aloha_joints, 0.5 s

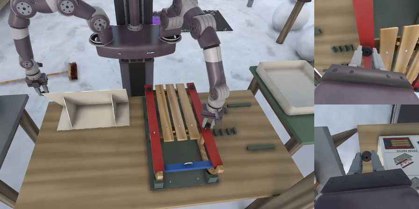R joints 72 51 22 94 0 12 -80, 177 -552 153, 0 -1 -100, -15 99 -1, 29. L joints 16 46 41 53 0 40 148, 523 318 197, 1 1 -100, -29 -96 -1, 29. Torso joints 857. Base. Camera 1081 -28 994, -66 10 -74, 12 99 3
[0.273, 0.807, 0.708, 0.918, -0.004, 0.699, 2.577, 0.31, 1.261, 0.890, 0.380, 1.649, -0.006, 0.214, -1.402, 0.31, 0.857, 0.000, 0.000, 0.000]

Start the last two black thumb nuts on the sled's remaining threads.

[0.273, 0.808, 0.708, 0.918, -0.004, 0.700, 2.577, 0.00, 1.223, 0.542, 0.314, 1.853, -0.010, 0.433, -1.404, 0.01, 0.857, 0.000, 0.000, 0.000]
